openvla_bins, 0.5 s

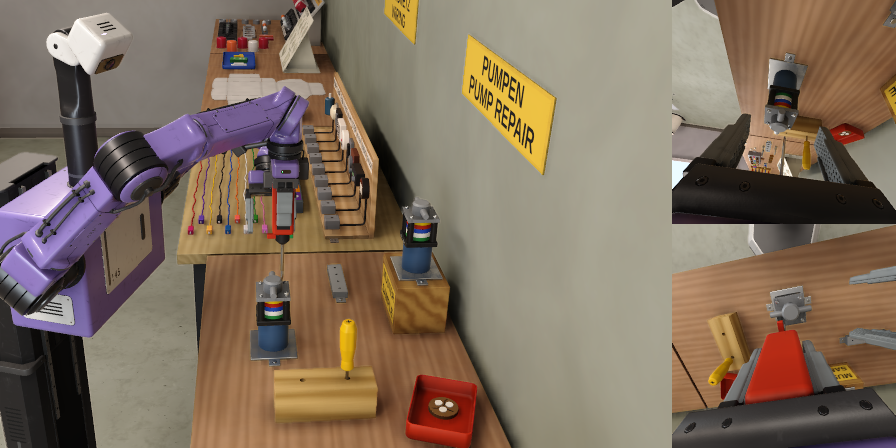R -104 -20 1481, -5 91 42, -12 -42 90, 46. L -141 7 1638, 4 99 -15, 99 -2 12, 80. Base. Camera 938, 4 -90 -43

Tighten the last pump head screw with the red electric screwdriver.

130 138 131 128 128 128 98 128 128 128 128 128 128 216 128 128 128
